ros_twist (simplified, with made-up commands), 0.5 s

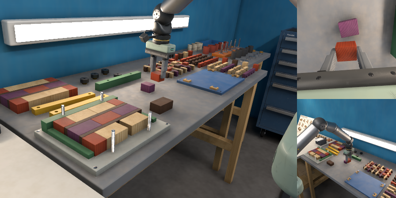R 634 -115 66, 0 0 -100, 100 -9 0, 42. Base. Camera 100 683 351, 54 -75 -38, -79 -60 7

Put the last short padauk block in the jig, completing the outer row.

twist: {linear: {x: -0.129, y: 0.202, z: 0.030}, angular: {x: 0.01, y: 0.00, z: 0.06}}
gripper: {position: 0.033}
cmd_vel: {linear: {x: 0.000, y: 0.000}, angular: {z: 0.000}}
